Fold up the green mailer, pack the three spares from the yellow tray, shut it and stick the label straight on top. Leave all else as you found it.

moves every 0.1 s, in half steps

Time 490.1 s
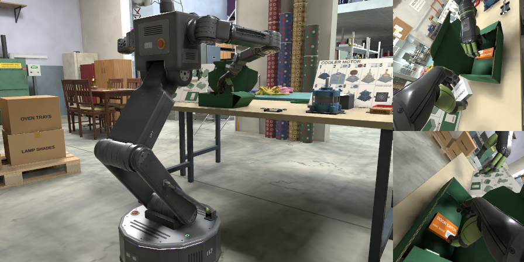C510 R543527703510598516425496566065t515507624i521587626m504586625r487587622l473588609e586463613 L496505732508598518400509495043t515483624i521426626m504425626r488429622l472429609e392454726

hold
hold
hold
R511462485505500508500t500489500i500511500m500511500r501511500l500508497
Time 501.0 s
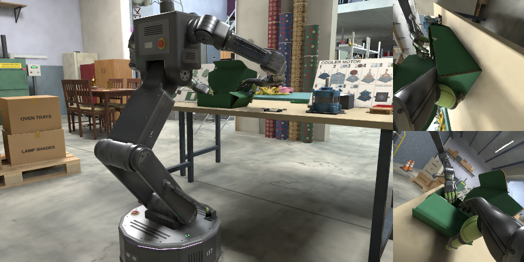C510 R568529687456582537437442552096t515492624i521602625m504602625r488603621l473598606e583487591 L517541727539572557421495561003t516466624i521447625m504447624r488446621l472448609e409479728

L500510500t503468485i498518492m501508496r500503499
L500522500t503472488i499515493m501507497r500502499
L500530500t502475490i498513494m500505497
L498540500t502477491i496511495m500505498l501502500
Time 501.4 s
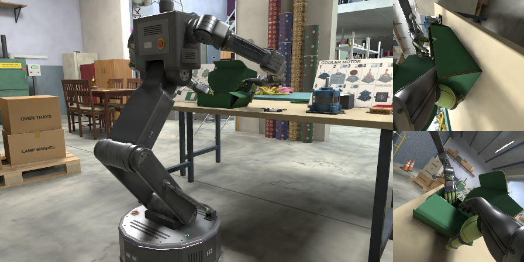C510 R567528686456582537437442552096t515492624i521602625m504602625r488603621l473598606e583487591 L517541727540572557421495561004t515467624i522449625m504448624r488447621l472448609e409480728

Lt502478492i496509496m500504498r500501500
Lt503479493m500503499
L498538502t504480494
Lt504481494i500508497
Lt504481494
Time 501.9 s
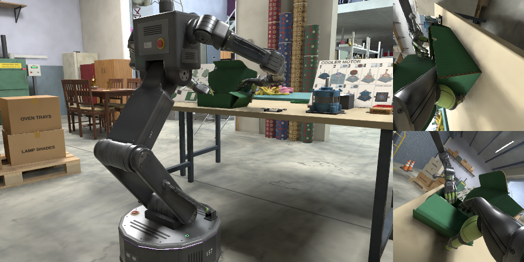C510 R567528686456582537437442552096t515492624i521602625m504602625r488603621l473598606e583487591 L517541727539574556421495561004t513468624i520449625m504448624r488447621l472448610e410479728

hold
L498534504t504484495i500506497m500502499
L498524504t504486496i500505498m500501499
L498514504t503488497i500504499m500501500
L498506504t503490498i500503499m500501500r500500501
L498500502t503491498m500501500
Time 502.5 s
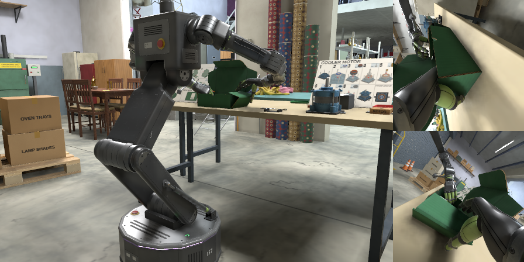C510 R568529687456582537437442552096t515492624i521602625m504602625r488603621l473598606e583487591 L517541727539573556421495561005t513468624i521448625m504447625r488446621l472448610e410479728

L500500502t502492498r500501500
L500500502r500502499l500501499
Lt501493499i500503499
hold
L500502502t501490497i500505498
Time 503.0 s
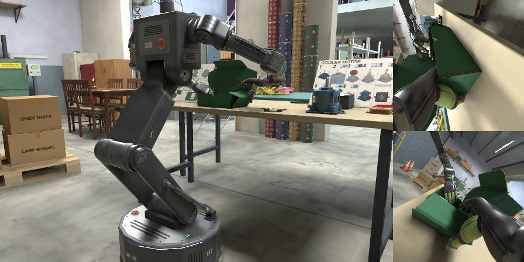C510 R568529687456582537437442552096t515492624i521602625m504602625r488603621l473598606e583487591 L517541727539573556421495561006t514468624i521447625m504447625r487447622l472448609e409479728

L500514502t502477491i499512495m501505497r501503499
L498524502t505464483i498519491m501509495r501505498l501502499
L498526502t506459478i498521489m501510495r501505498
L498526502
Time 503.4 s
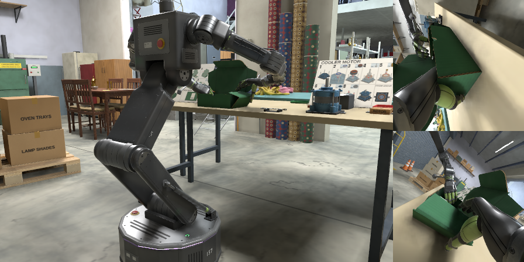C510 R567528687456582537437442552096t515492624i521602625m504602625r488603621l473598606e583487591 L517541727539573556421496561003t514467624i521449625m504448624r488447621l472448609e410479728

hold
hold
R482492495500504500500t500506500i500494500m500495500r500493500l500494503
R465486491500506500500t500512500i500487500m500488500r500487500l500488504
R473488492t500511500i500488500m500488500r500487500l500488503
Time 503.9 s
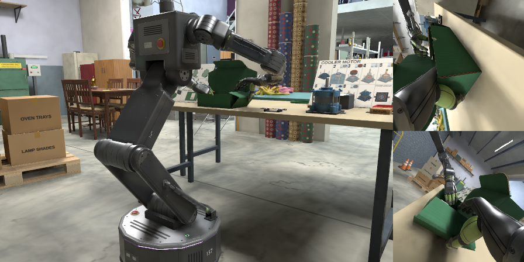C510 R564527686457582538438443554083t515498625i521595625m504596625r488596621l473590609e583486587 L517541727539573556421495561003t513467624i521449625m505448624r488447621l472448609e410479728

R490492499500502500500t500498500i500488500m500488500r500487500l500490500
R496494504t500494500i500487500m500488500r500488500
R496494506t500499500i500499500m500496500r500495500l499503498
R496494506t500516500i500499500m500502499
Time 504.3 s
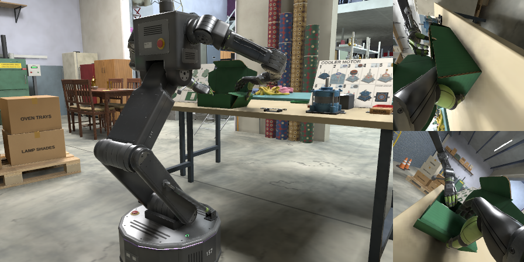C510 R562526686457582538439443554070t515497625i521581625m504582626r488581621l473581609e584486586 L517541727539573556421495561003t513467624i521449625m505448624r488447621l472448609e410479728

R496494504t501533498i499492499m500499499l500503500
R496496506t502544493i499481498m500493499
R496496506t503538491i499483498m500491499
R494496506t499490501i500504501m500496501r500496500l500495500
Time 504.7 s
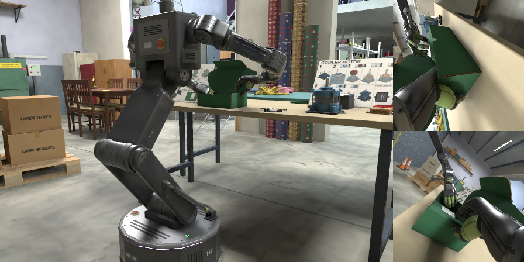C510 R561525686457582538439443554019t517539620i520566624m504578624r488582621l473584609e584486587 L517541727539573556421495561003t513467624i521449625m505448624r488447621l472448609e410479728

R494496506t498473504
R492498507t498470504i501510501r500496500l500497500
R494500506t499482500
R494500506t500491500
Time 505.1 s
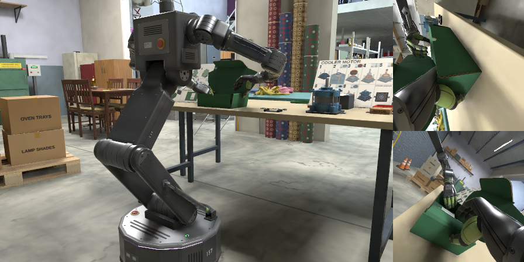C510 R560524687457582538439443554054t514508624i521577625m504577626r488578621l473580609e584486587 L517541727539573556421495561003t513467624i521449625m505448624r488447621l472448609e410479728

R494500506t500497500
R494500506t500502500
R494502506t500505500
R496502506t501508500
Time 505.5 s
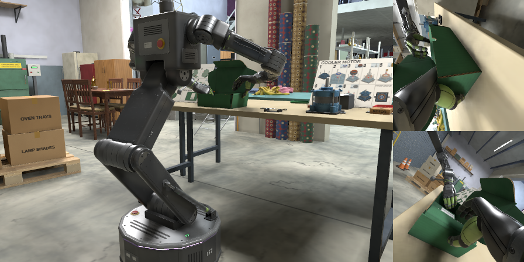C510 R559524689457582538439443554057t514506624i521577625m504577626r488578621l473580609e584486588 L517541727539573556421495561003t513467624i521449625m505448624r488447621l472448609e410479728

Rt501509500
Rt501509500
Rt500508500
Rt500508500
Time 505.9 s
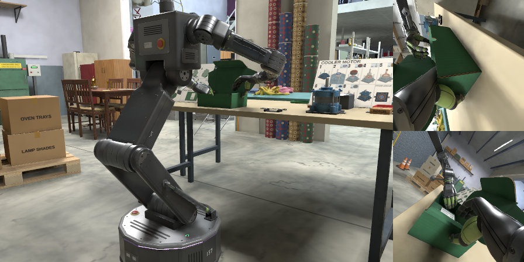C510 R558525689457582538439443554050t515513624i521577625m504577626r488578621l473580609e583486588 L517541727539573556421495561003t513467624i521449625m505448624r488447621l472448609e410479728

Rt500507500
hold
Rt500505500
R500498500498500498500t500502500i500495500m500495500r500495500l500495500e506490500
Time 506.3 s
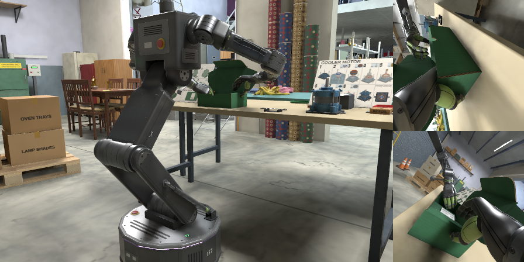C510 R558524689457582538439443554046t515516625i521577625m504577626r488578621l473580609e583486588 L517541727539573556421495561003t513467624i521449625m505448624r488447621l472448609e410479728

R498500502493500488500t500501500e512478501 Le497518492
R496504502486502477500t500500499i500496500l500496500
R496506502484502471500t501509499m500500499r500496500l500496500
R498508502488502469500r500497500l500497500
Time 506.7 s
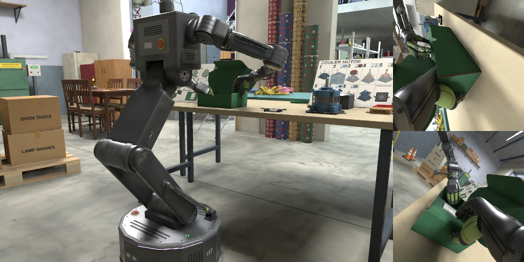C510 R558526689470590532432457559041t515517624i521572625m504572625r488572621l473574609e586480589 L517541727539573556421495561003t513467624i521449625m505448624r488447621l472448609e410478729

R496512502492502469500t501509499i500499499m500499499r500497500l500497500
R496514500494504468500t500507499i500498500m500498500r500497500l500497500
R496518500498504468500t500506499i500497500m500497500
R494522500502504468500t500506499i500497500r500498500l500498500
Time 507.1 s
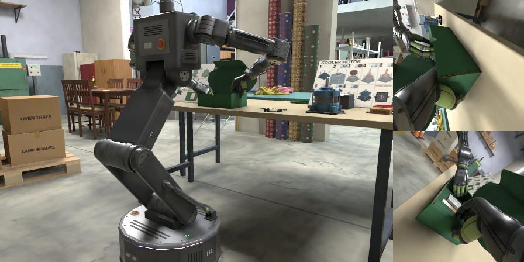C510 R559529688494596528425477562031t515525623i521571625m504571625r488568621l473570609e588474590 L517541727539573556421495561003t513467624i521449625m505448624r488447621l472448609e410478729

R494526500504504470500t500506499i500496499m500498500r500498500l500498500
R496528498506504471500m500498500l500498500
R496532498504504474500t501503500i500499500r500498500l500498500e502488504
R498532498502504480500t501501500i500501500e501494508
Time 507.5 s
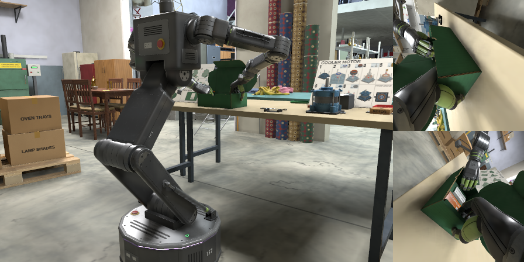C510 R559535688516594531424492564026t515528623i521568624m504568625r488566621l473568609e589471590 L517541727539573556421495561003t513467624i521449625m505448624r488447621l472448609e410478729

R498520502501502488500t501499501i500501501l500499500e500498506
Rr500499500
Rt501499500l500499500
R502500500t501501500i500499500m500500501r500499500l500498500
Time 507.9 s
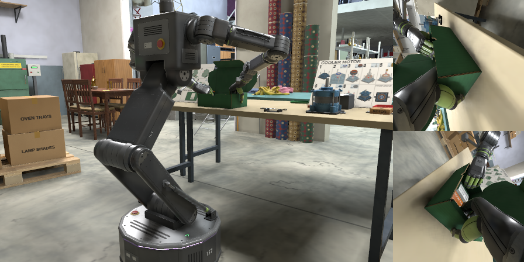C510 R559537688521593531424495565029t515526624i521569625m504568624r488565621l473567609e589471591 L517541727539573556421495561003t513467624i521449625m505448624r488447621l472448609e410478729

R502502500500502498500t500502500i500498500m500499501r500499500
R502506498501504492500t500509498i500495499m500497500
R502510496503504484500t501516496i500491498m500496499
R502514494504506480500t501509498i500495499m500498499
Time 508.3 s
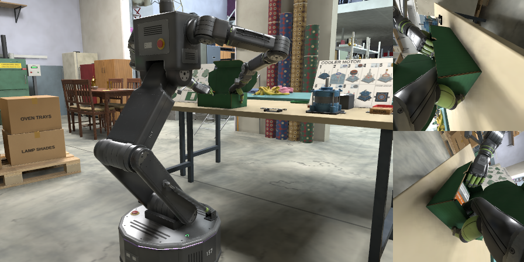C510 R559538687528591532425499566020t515531623i521565625m504566625r488564621l473565609e589472590 L517541727539573556421495561003t513467624i521449625m505448624r488447621l472448609e410478729

R500514494506506479500i500497499m500498499r500498500l500498500
R500518496509504481500t502502500i500499500r500497500
R500520498511502483500t501500500i500500501m500499500l500498500
R500520498513502485500t500498501m500500501
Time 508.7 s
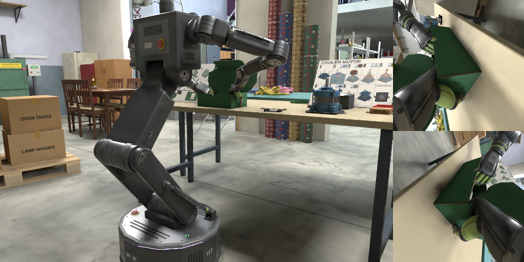C510 R560541687540584536428505569015t516534622i521563624m504564624r488562621l473564609e587477588 L517541727539573556421495561003t513467624i521449625m505448624r488447621l472448609e410478729

R500520498515502485500t500497501r500499500l500499500
R502528496515502483500r500499500l500499500
R504536494515500483500m500499500r500498500l500498500
R503538492
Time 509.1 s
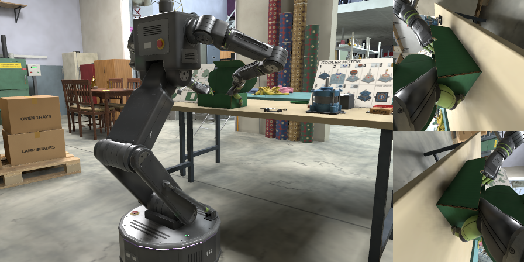C510 R559541687548575544429504570018t516530624i521563625m504564625r488560621l473562609e585484584 L517541727539573556421495561003t513466624i521449625m505448624r488447621l472448609e411478729

R505540490505500492500t499496500i500504500m500503500r500508500l500508500
Rt499495500
Rt499495501i500504500
hold
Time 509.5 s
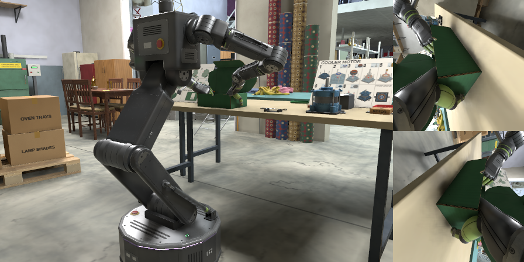C510 R559541687549575545429505570027t515525624i521567625m504567625r488567621l472569609e585483585 L517541726539573556421496561003t513466624i521449625m505448624r488447622l472448609e411478729

hold
R508538495
Rt500501500
Rt500502500
hold
Rt500502499
Rt500502499
hold
R508536495r500497500l500497500
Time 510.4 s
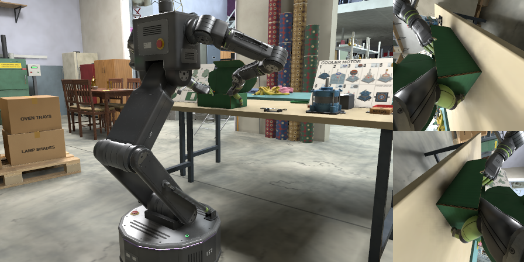C510 R559541687549575545429505570026t515526624i521568625m504567625r488568621l472570609e585483585 L517541726539573556421496561003t513466624i521449625m505448624r488447622l472448609e411478729

R508526495t501508499i500497500m500498500r500495500l500495500
R508516495t502519495i500491498m500495499
R508504497t503528490i499486496m500493498
R506494498t502521492i499490497
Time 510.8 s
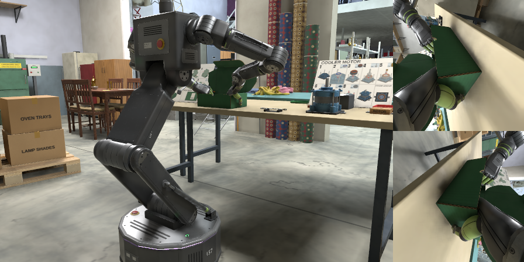C510 R559541686550575543430506571012t517535623i521561624m504562624r488563621l472565609e585483584 L517541726539573556421496561003t513466624i521449625m505448624r488447622l472448609e410479729

R504494500t499493502i500505502m500503501r500503500l500503500
Rt498491502m500505502
Rt497490502i501506502
Rt498494501
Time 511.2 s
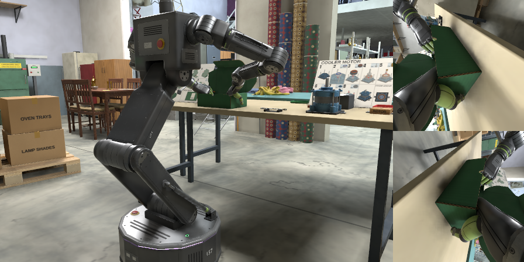C510 R559540686551573546430505571025t515527625i521567626m504566625r488566621l472568609e585484583 L517541726539573556421496561003t513466624i521449625m505448624r488447622l472448609e410479729

Rt499500500m500499500
Rt500503500m500499500
Rt501508500i500498500m500494500r500495500l500495500
Ri500497499
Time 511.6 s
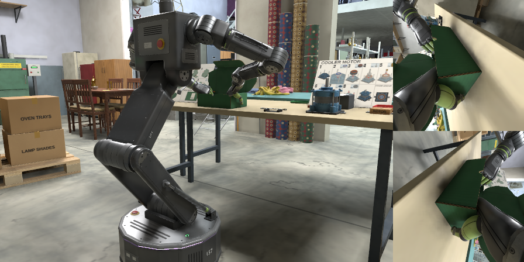C510 R559539686551572546429505571021t515530625i521567626m504564626r488563622l472565609e585484583 L517541726539573556421496561003t513466624i521449625m505448624r488447622l472448609e410479728

Rt500507499m500499499r500495500l500495500
Rt500508497i499493498m500497498r500495500l500495500
Rt502522491i499486496m500492497
Rt504535482i499479492m501488495r500495498
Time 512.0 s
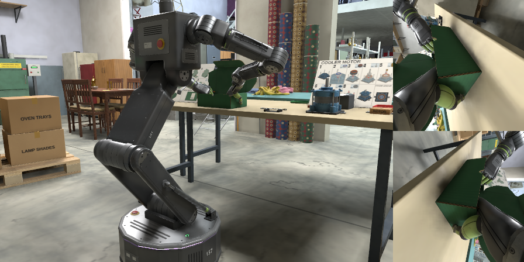C510 R560540686552572546430506571006t515536623i521557623m504558624r488558622l472560609e585484583 L517541726539573556421496561003t513466624i521449625m505448624r488447622l472448609e410479729

Rt505537480i499482493r500493497
Rt505536480m500493497r500496498l500499500
R498502500t505536480m500493497
Rl500499500
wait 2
R498514502t504530486i500489496m500494498r501497499
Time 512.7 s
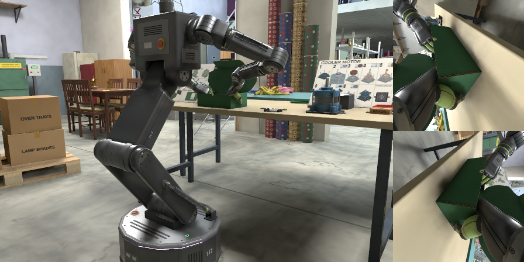C510 R560540686553572545430506571004t515538623i520556623m504557624r487557621l472558609e585484583 L517541726539573556421496561003t513466624i521449625m505448624r488447622l472448609e410478729

R498526502t503525489i500492497m500496498r501498499
R500534500t502522491i500494498m500497499r500499500
R502542500t503521491m500498499
R502542500t504519492i500495498
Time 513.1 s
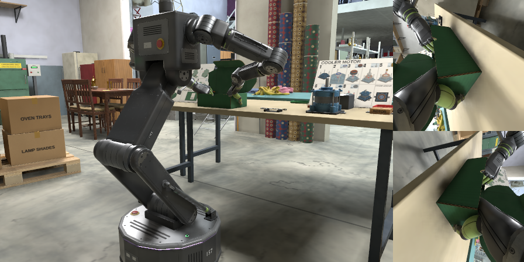C510 R559540686552573545430506572005t513536623i520555623m504556623r488556621l472558609e584485583 L517541726539573556421495561003t513466624i521449625m505448624r488447622l472448609e411478729

Rt504518494i500496499m500499500
Rt505518494
Rt505517494i500497499
hold
